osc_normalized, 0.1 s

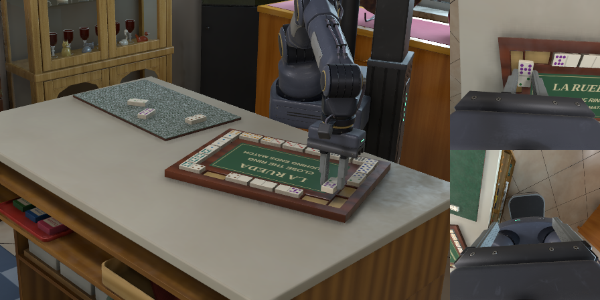R 308 3 316, 0 0 -100, 0 -100 0, 110. L -169 751 59, 0 -1 -100, 99 -17 1, 27. Base. Camera -448 2178 713, 32 -87 -38, -93 -35 3

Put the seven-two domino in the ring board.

[0.000, 0.000, 0.000, 0.000, 0.000, 0.000, -1.00, -0.028, 0.016, -0.016, 0.005, 0.008, 0.024, 0.73, 0.000, 0.000, 0.000]
